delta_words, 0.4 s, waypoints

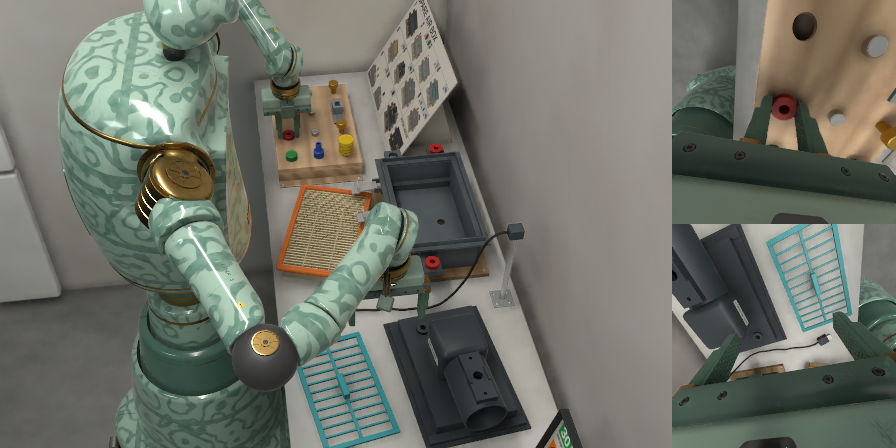R 78 1178 928, 1 100 0, -99 1 -13, 110. L -125 1340 1611, 0 100 0, 99 0 13, 28. Base. Camera 1397, -1 72 70, 100 1 0

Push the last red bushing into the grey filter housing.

R right 0 L right 4 up 28 near 2 close 28
